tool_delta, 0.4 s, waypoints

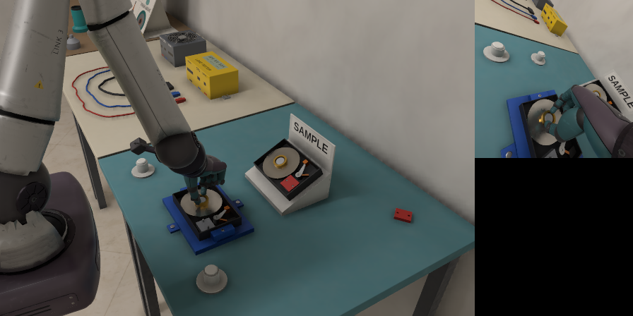R -85 622 735, 0 100 0, 34 0 94, 10, tips 17 29 124, 16 61 124, 7 45 63, -10 42 56, -22 42 51. Base. Camera 668, 0 58 82, 100 1 0

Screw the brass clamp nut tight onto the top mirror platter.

R499496504501499602490t501521493i502484494m500500501r500501499l500500500 B500500500
